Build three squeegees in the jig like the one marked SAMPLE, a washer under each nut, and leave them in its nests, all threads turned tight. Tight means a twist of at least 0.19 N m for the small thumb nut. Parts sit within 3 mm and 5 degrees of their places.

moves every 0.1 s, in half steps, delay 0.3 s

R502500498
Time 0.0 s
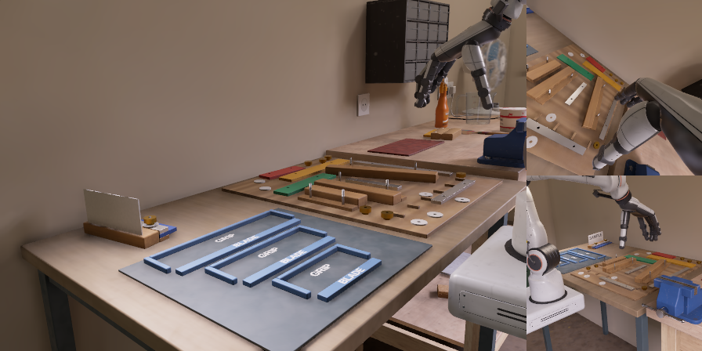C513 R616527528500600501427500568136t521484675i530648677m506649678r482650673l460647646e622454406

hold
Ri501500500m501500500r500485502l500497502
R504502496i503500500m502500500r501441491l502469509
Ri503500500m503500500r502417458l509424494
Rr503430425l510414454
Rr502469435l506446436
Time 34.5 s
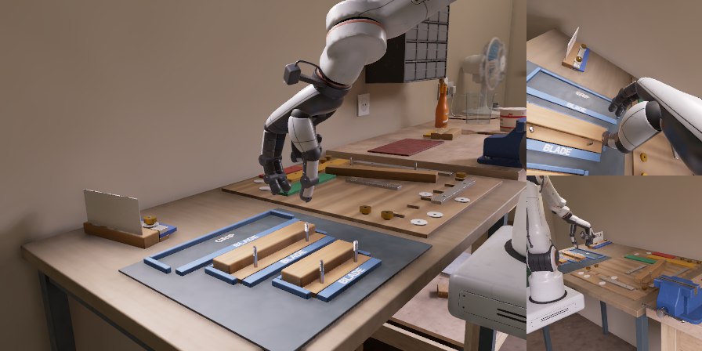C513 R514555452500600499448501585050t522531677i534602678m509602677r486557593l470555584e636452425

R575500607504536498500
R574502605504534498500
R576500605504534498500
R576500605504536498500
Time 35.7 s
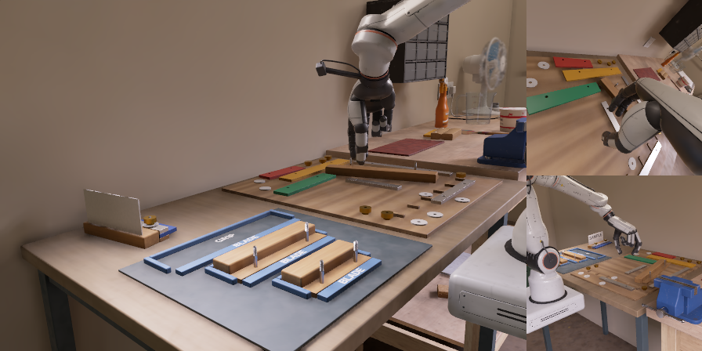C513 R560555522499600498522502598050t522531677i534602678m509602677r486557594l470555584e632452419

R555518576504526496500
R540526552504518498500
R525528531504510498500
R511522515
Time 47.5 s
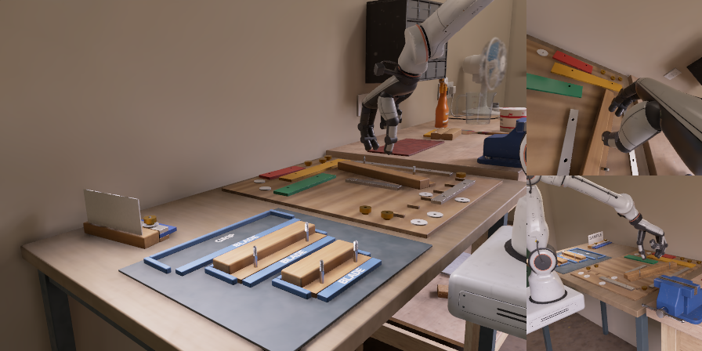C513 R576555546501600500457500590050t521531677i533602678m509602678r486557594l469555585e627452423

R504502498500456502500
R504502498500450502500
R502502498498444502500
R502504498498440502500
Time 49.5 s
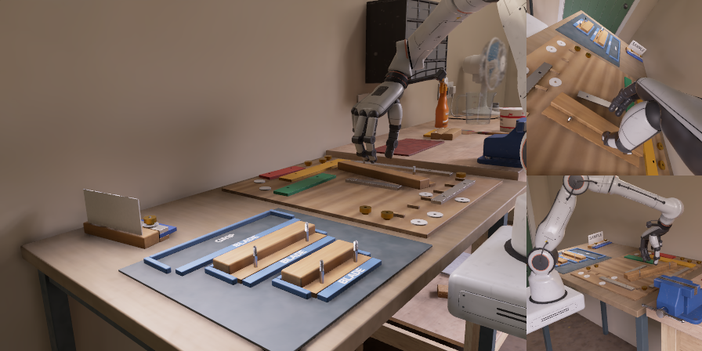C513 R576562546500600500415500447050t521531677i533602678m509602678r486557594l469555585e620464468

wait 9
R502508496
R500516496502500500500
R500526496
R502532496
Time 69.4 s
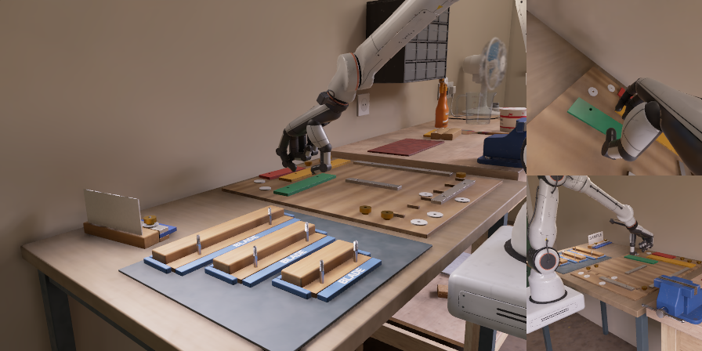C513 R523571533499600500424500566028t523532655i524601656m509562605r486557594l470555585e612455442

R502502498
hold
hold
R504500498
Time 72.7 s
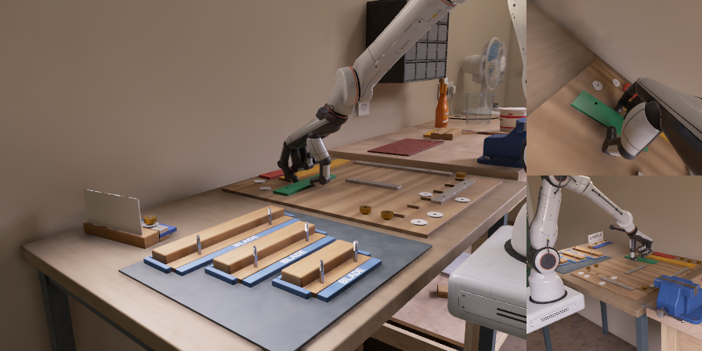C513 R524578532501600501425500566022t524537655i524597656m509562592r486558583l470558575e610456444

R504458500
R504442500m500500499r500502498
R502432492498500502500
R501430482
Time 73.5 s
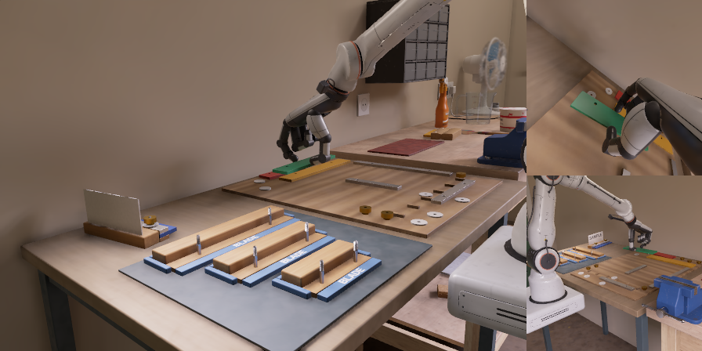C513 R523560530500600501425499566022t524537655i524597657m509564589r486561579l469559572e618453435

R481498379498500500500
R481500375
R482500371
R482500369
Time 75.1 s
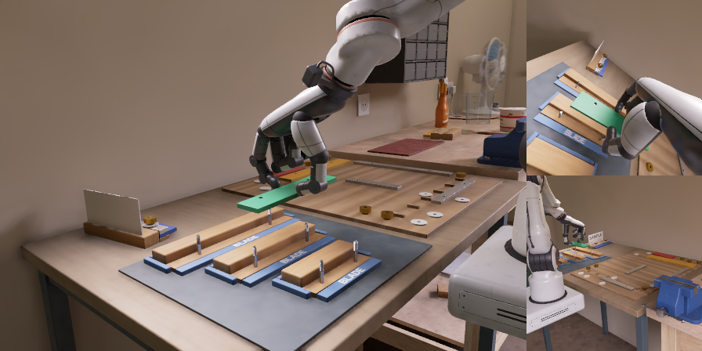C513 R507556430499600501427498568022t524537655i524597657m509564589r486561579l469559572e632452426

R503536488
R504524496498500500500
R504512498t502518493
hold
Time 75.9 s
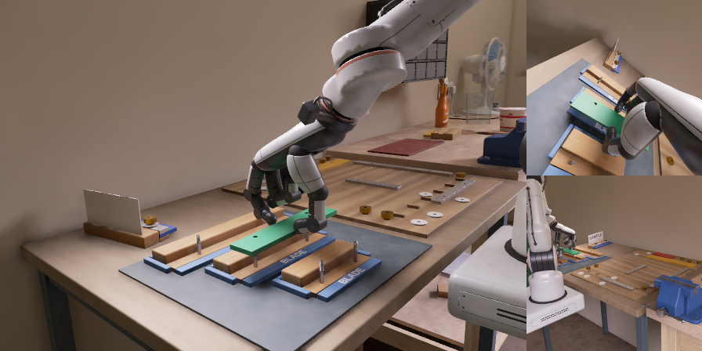C513 R506566420500600500426500568022t524537655i524597656m509564589r486561579l469559572e624452424

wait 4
R504502498
R502504498500502500500
R502506498
R502506498
R504508498
R504508498
R504510498
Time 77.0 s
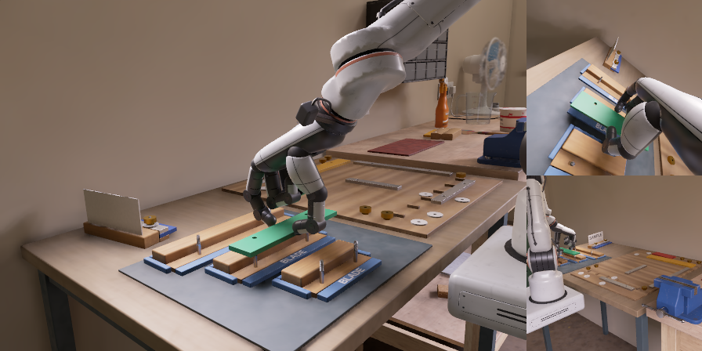C513 R505567420500600500427500568022t524537655i524597656m509564589r486561579l469559572e623452423

R504510498
R504510498
R504506498
hold
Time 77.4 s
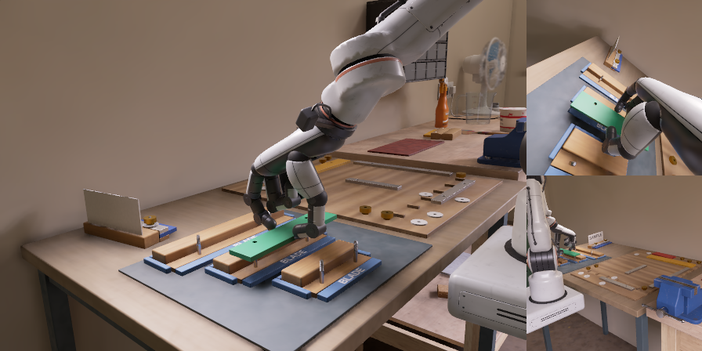C513 R505569419500600500427500568022t524537655i524597656m509564589r486561579l469559572e622452423

hold
R504508498
R504518498t502514495i501488495
R502522498t501505499i501496499
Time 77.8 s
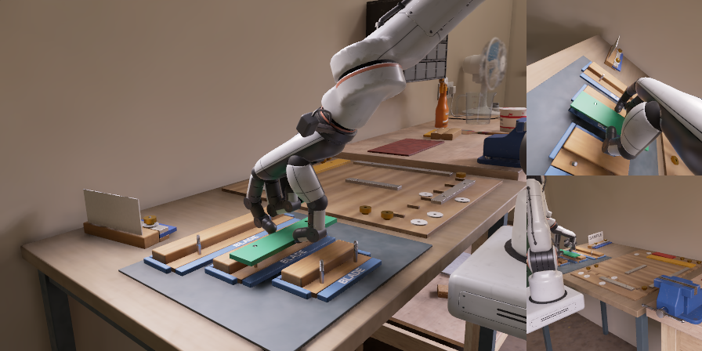C513 R505570419500600500427500568022t524537655i524597656m509564589r486561579l469559572e622452423

R502518498t500499500i500501500
Rt499498500
R504502500t499497500i500502500
Rt499497500i499503500m500499502r500499502l500499502
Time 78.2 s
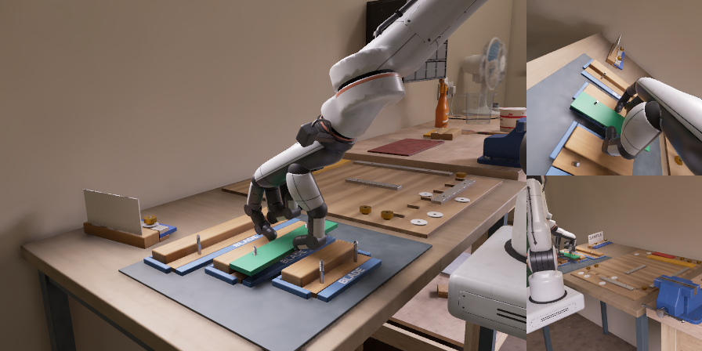C513 R505573419500600500427500568023t525537655i524597657m509564589r486561579l469559572e619452422

R504502498m500499508
Rr500499502l500499502
R504500498i500502500m500499505r500499502l501499502
R504492498r500499503l501500502
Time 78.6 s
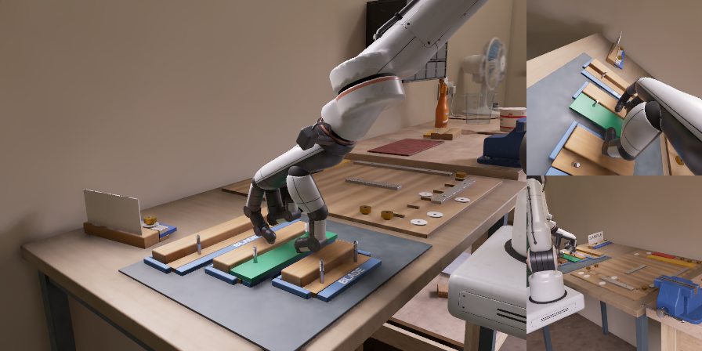C513 R505574419500600500427500568026t524534655i524600656m509563592r486560581l469558574e619452422

R502480498i500501500m500499501l501500503
R502462498m500500504r500499503l500500504
R504448500i500499500m500500506r500499503l500500504
R507442512t500500499m500500506l500500504
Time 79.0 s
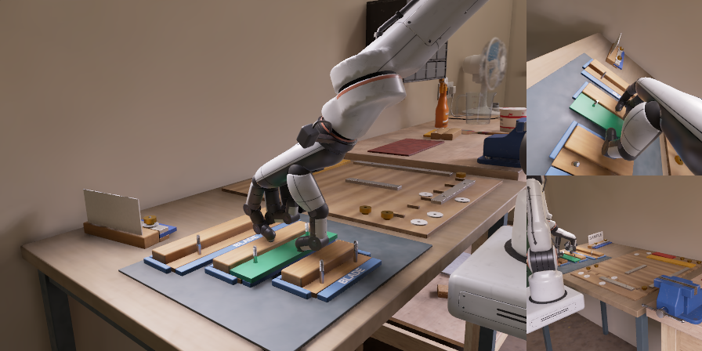C513 R505571419500600500427500568027t523533655i524601656m509562597r486559584l469558576e621452423

R509442528t500499499r500500503
R514456553m500500502r500500503l500500502
R519472577i500501500r500500503l501500502
R526488599r500500503
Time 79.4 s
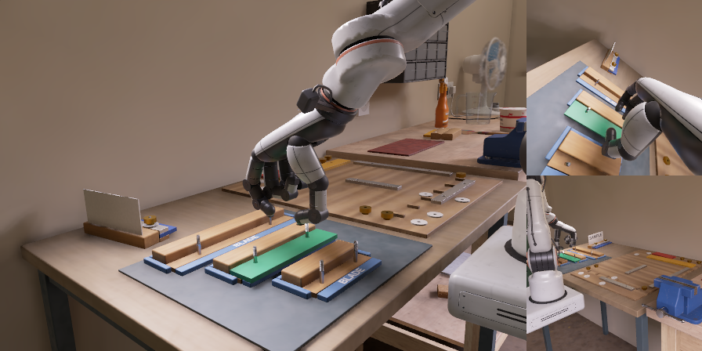C513 R506559423500600500427500568027t523533655i524600656m509562604r486558588l469557581e628452425

R529496613r500500503l501499501
R529498619l500499501
R529500621r500499502l500499501
R529500621
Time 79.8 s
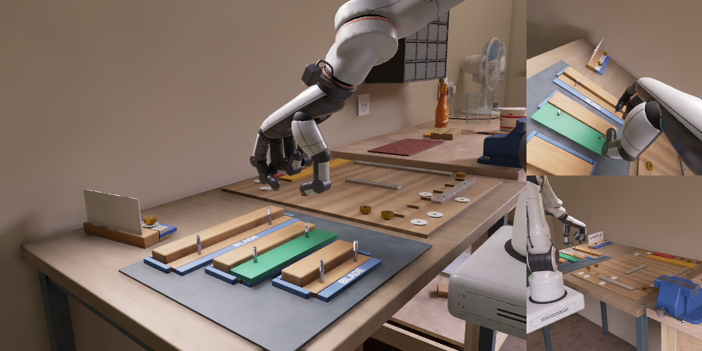C513 R510555443500600499427501568028t523532654i524601656m509562605r486558592l469557583e638453425

R529500619l501499501
R529500621
R529500621
R529500623
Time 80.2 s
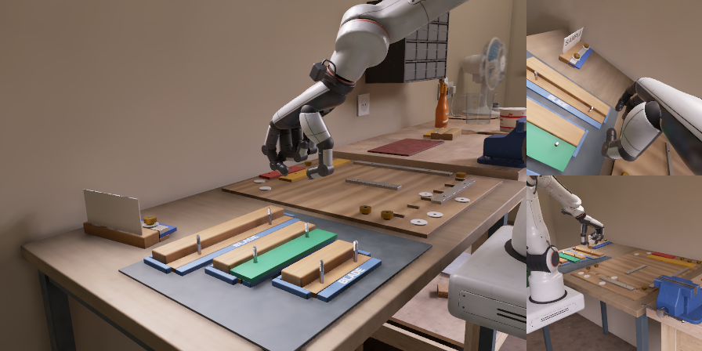C513 R516555470500600498427502568028t523532654i524601656m509562605r486557594l469556584e639453421

R529500621
R529502621
R531502623
R531502621
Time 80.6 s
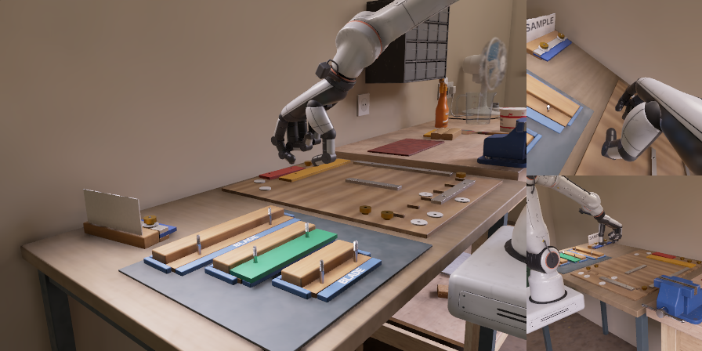C513 R521555496500600498427501568028t523532654i524601656m509562605r486557594l470555585e632452421

R529502621
R529502623
R529502623
R529502621
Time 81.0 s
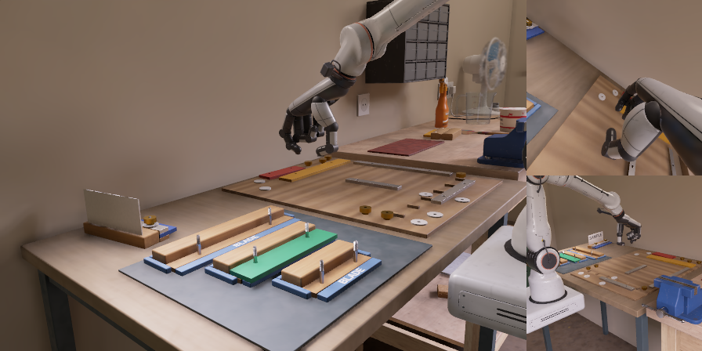C513 R527555523500600499427501568028t523532654i524601656m509562605r486557594l470555585e622452429

R529504621
R527506617
R527508613
R524520595
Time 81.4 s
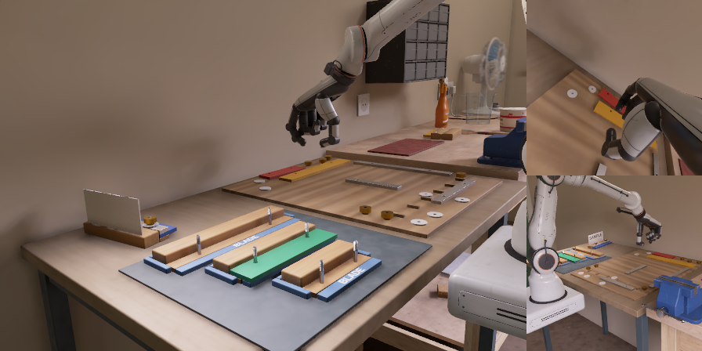C513 R532555550501600499427501568028t523532654i524601656m509562605r486557594l470555585e614455445

R517532571
R510548542
R505558518
R504558504
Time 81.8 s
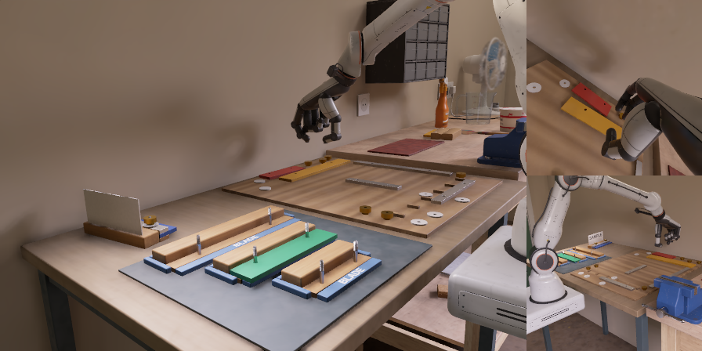C513 R537558571501600499427501568028t523532654i524601656m509562605r486557594l470555585e610461460

R502548498
R500530496502500502500
R500518496
hold
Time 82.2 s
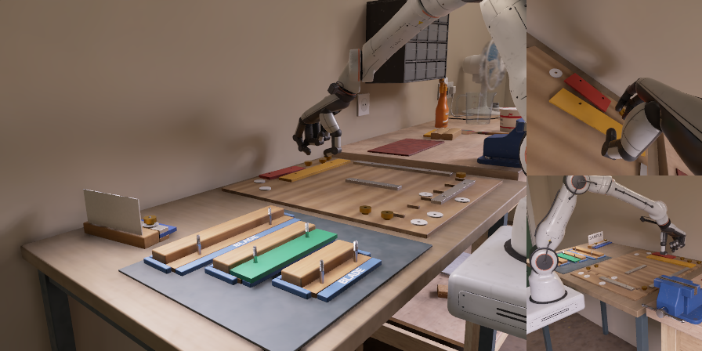C513 R537570574501600499427501568028t523532654i524601656m509562605r486557594l470555585e608464465

hold
hold
hold
hold
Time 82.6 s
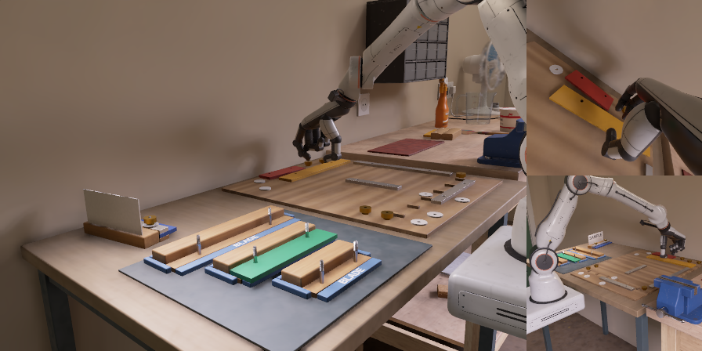C513 R537572574500600500427500568028t523532654i524601656m509562605r486557594l470555585e608464466

R502502496
hold
hold
R502500496
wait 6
R500510498
R500518498500498498500
R500524498
R500524498
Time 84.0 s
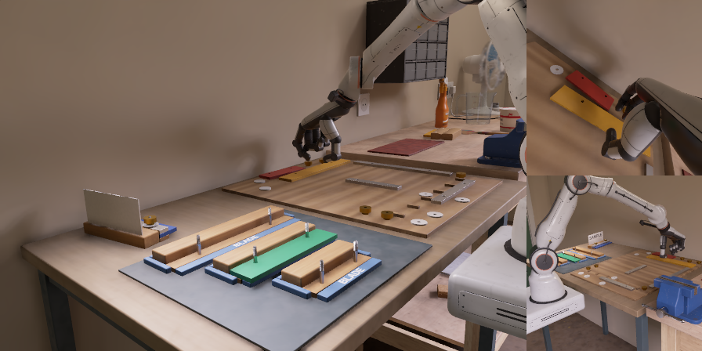C513 R537572574500600500427500568028t523532654i524601656m509562605r486557594l470555585e607464466

R502520498
R502514498
hold
R502502496
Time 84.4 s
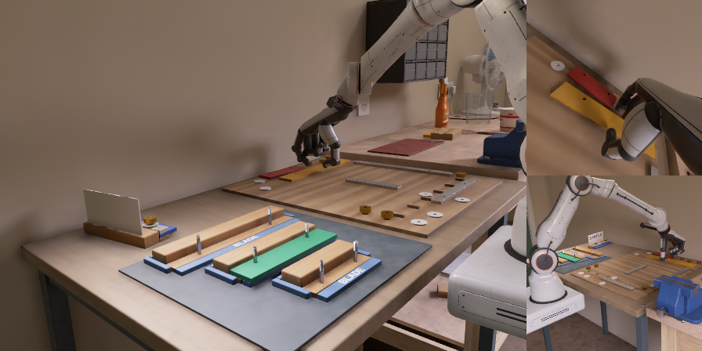C513 R536577574501600500426501568028t523532654i524601656m509562605r486557594l470555585e606466468

hold
Rt501507500i500495500
hold
Ri500495500
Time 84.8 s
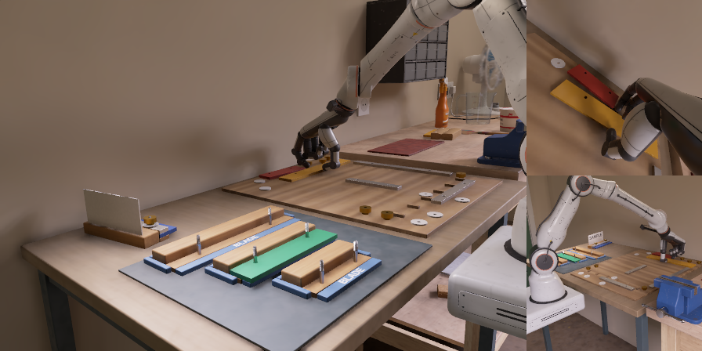C513 R536578574501600500426501568028t523532654i524601656m509562605r486557594l470555585e606466468

Rt499499500i500499500
Rt500505498i501494498m500500498r500500498l500500498
Rt501512496i502488495m500500495r500500496l501500496
Rt502517494i503484493r500500496
Rm500500495r500500496l501501496
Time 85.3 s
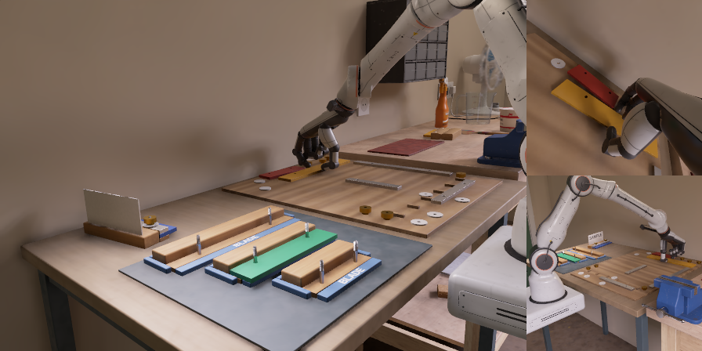C513 R536578574501600500427501568022t524536655i524597656m509562605r486557593l470555584e606466468

Rt502518494i503483493m500500496r500500496l501501496
Rm500500496r500500496
Rm500500496r500501496l500501497
Rm500500496r499501496l500501497
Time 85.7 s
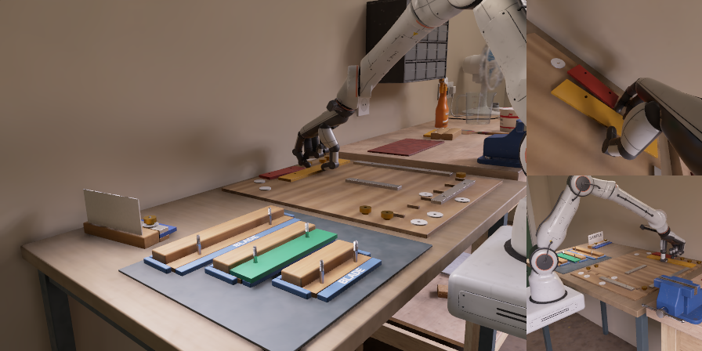C513 R536578574501600500427501568022t524536655i524597656m509562598r486557588l470556579e606466468

Rm500500496r499501496l500501497
Rm500501496r499501497l500501497
R502498496
R502490496m500502498r500502498l500501498
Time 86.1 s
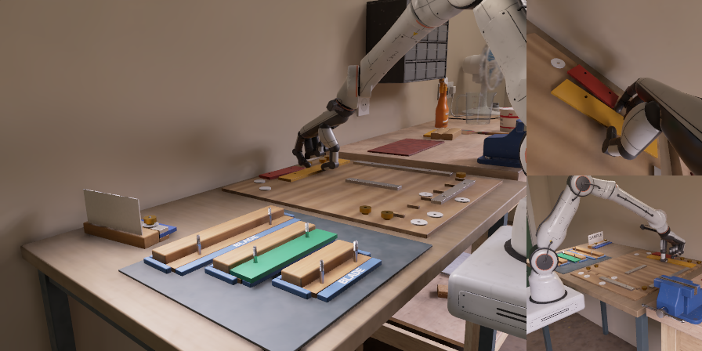C513 R536578574501600500426501568022t524536655i524597656m509562593r486557583l470558575e606466468

R502476498
R504460498
R504444498m500500499r499502499
R502430498
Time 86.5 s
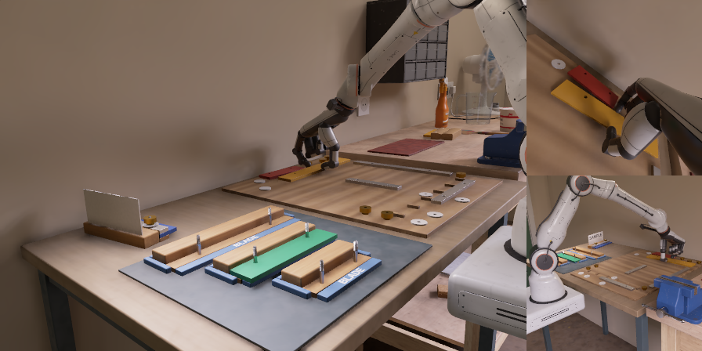C513 R536576574501600500427501568023t524536655i524596656m509564590r486559580l469559572e607465467

R502422498
R499424488500500502500
R493434474
R484448451
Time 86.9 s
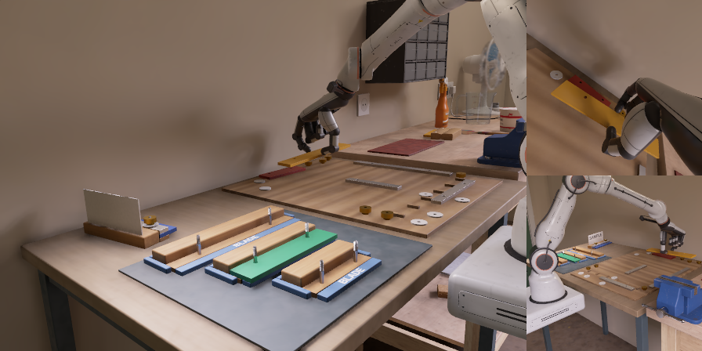C513 R536562574501600500427500568023t524536655i524596656m509564589r485561580l469559572e609462463

R475468429
R468482407
R463494390
R459498382
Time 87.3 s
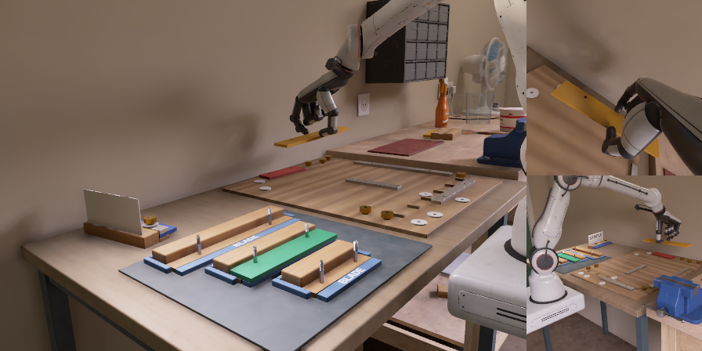C513 R533550564500600501427499568023t524536655i524596656m509564589r485561580l469559572e611458453

R459500384
R459500384
R459500382
R459500382
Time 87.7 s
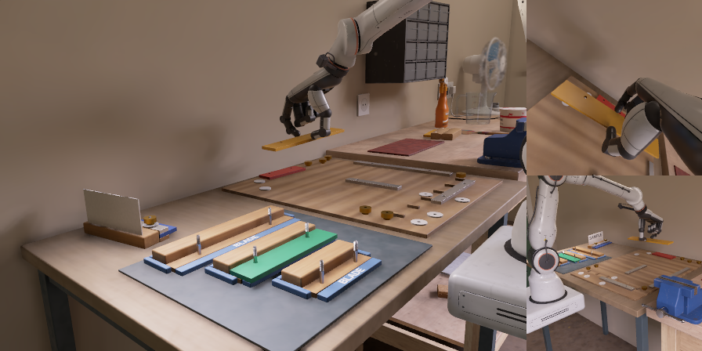C513 R524550540500600501427499568023t524536655i524596656m509564589r485561580l469559572e616454439

R459500384
R457500382
R459500382
R459500384
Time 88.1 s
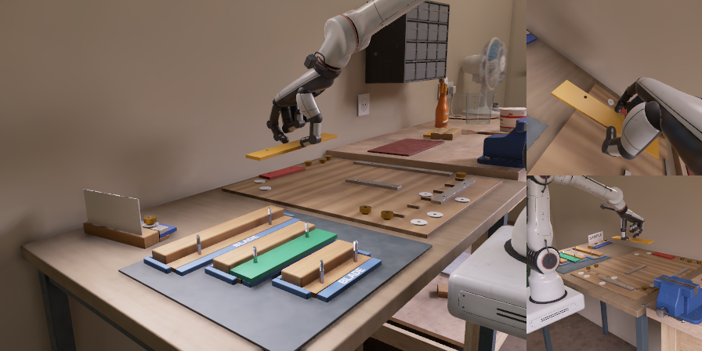C513 R515550515500600501427499568023t524536655i524596656m509564589r485561580l469559572e622452429

R459500384
R459502382
R457502380
R459502382
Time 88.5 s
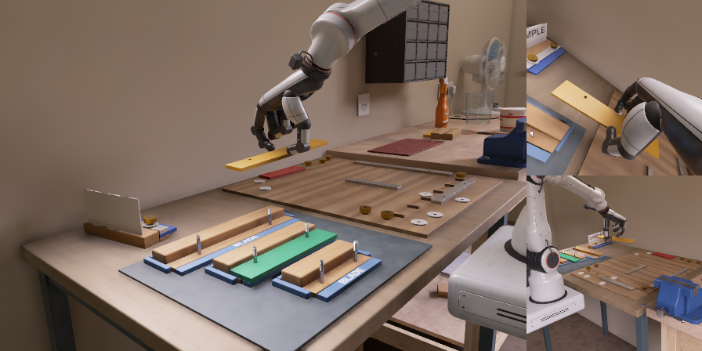C513 R505550490500600501427499568023t524536655i524596656m509564589r485561580l469559572e626452425

R459502382
R459502384
R461504384498498498500
R466514398
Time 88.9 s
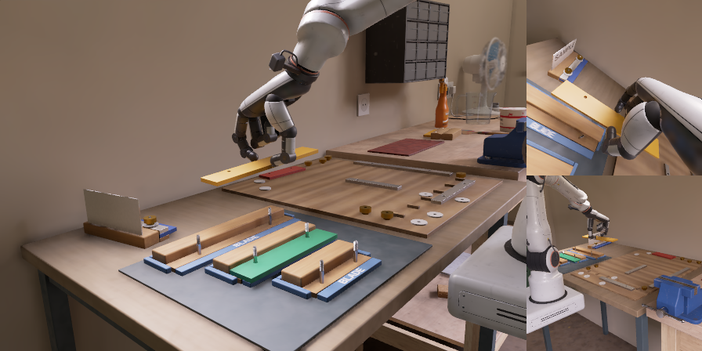C513 R496550465499600502427498568023t524536655i524596656m509564589r485561580l469559572e624452425

R473526419
R482542443
R493554470
R499558486t501519492i502484494
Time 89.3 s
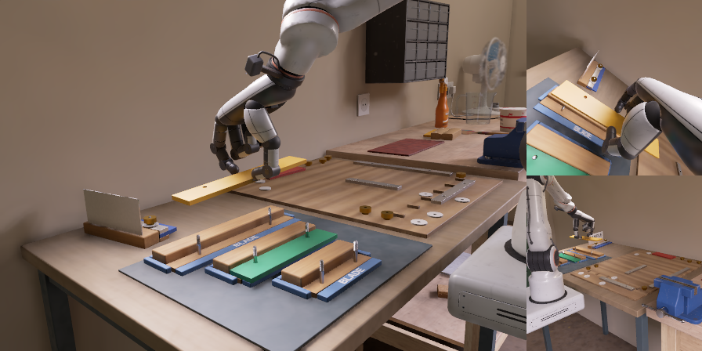C513 R488552443500600502426499568023t524536655i524596656m509564589r485561580l469559572e617452424

R502550496
R504538500
R506522500
R504510498
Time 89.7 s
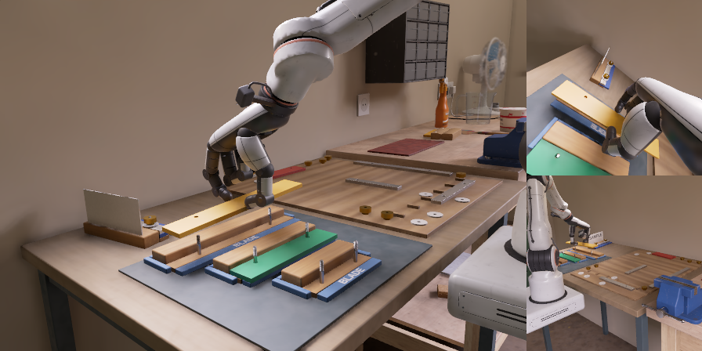C513 R486563439501600501426500567022t524537655i524597657m509564589r485561580l469559572e610453423

hold
hold
hold
hold
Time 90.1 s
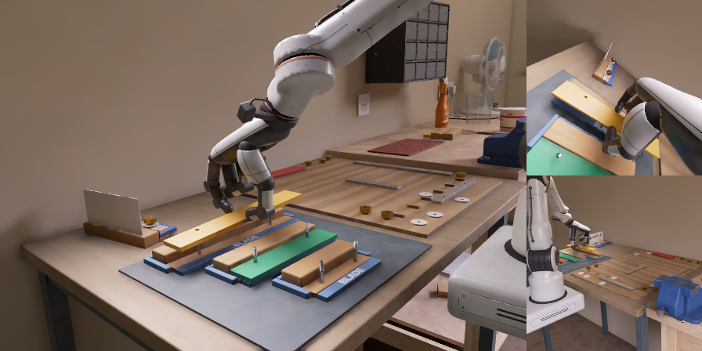C513 R486567439500600501426500567022t524537655i524597657m509564589r485561580l469559572e609454423

R504500500
R506500500
hold
hold
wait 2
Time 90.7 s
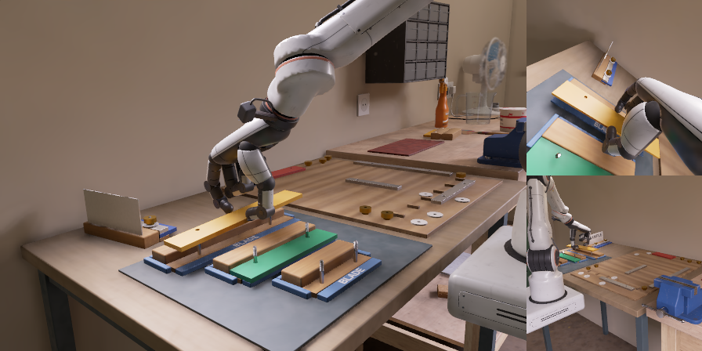C513 R486567439500600501426500567022t524537655i524597657m509564589r485561580l469559572e609454423

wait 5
R502500498498500502500
hold
R504502498498498502500
R504504498
R504508498
R504510498
